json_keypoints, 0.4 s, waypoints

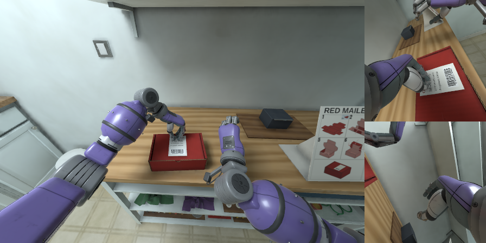R 485 -213 177, 68 -60 -42, 65 23 72, 47, tips 15 16 124, 21 78 125, 4 78 125, -13 78 122. L 541 4 96, -10 3 -99, -25 97 5, 5, tips 15 -37 125, 21 -57 125, 4 -56 125, -13 -57 122. Base. Head -3 39. Camera 157 -4 501, 78 -4 -63, -5 -100 0
{"right": {"points": [403.2, -140.4, 227.7, 462.9, -220.3, 153.1, 506.5, -204.9, 201.4], "thumb": [15.0, 16.0, 124.3], "index": [20.8, 77.9, 125.3], "middle": [4.0, 77.9, 125.5], "ring": [-12.6, 78.5, 121.5]}, "left": {"points": [553.0, 1.1, 215.3, 537.7, 16.2, 96.6, 543.8, -7.8, 95.3], "thumb": [14.6, -36.7, 124.7], "index": [21.2, -56.8, 125.4], "middle": [3.9, -56.4, 124.9], "ring": [-12.6, -57.4, 121.9]}, "base": [0.0, 0.0, 0.000], "head": [-0.050, 0.682]}

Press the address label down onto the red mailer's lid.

{"right": {"points": [420.3, -197.8, 238.5, 481.6, -276.9, 163.4, 526.8, -259.6, 215.9], "thumb": [15.0, 13.6, 124.3], "index": [20.8, 79.6, 125.3], "middle": [4.0, 79.7, 125.5], "ring": [-12.6, 80.2, 121.6]}, "left": {"points": [553.4, 1.1, 211.4, 536.9, 19.5, 92.9, 544.6, -10.4, 91.3], "thumb": [14.6, -36.9, 124.7], "index": [20.8, -56.3, 125.0], "middle": [3.0, -68.5, 130.0], "ring": [-12.6, -57.5, 121.9]}, "base": [-0.2, -0.8, -0.001], "head": [-0.048, 0.682]}
